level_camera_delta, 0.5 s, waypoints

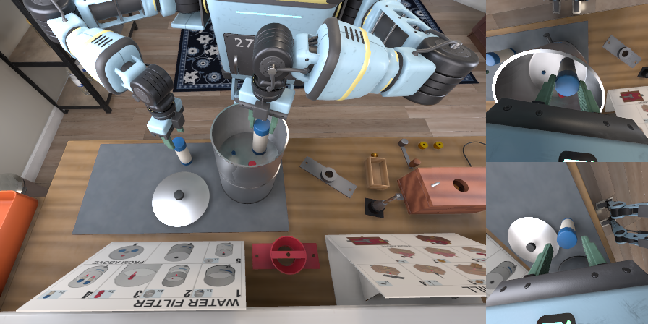R -209 584 381, -1 100 -2, 29 2 96, 56. L 51 468 342, -1 100 0, 94 1 -34, 42. Base. Camera 750, 0 89 45, 100 0 0

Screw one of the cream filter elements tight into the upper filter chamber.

R500500499 L500511501501530498490
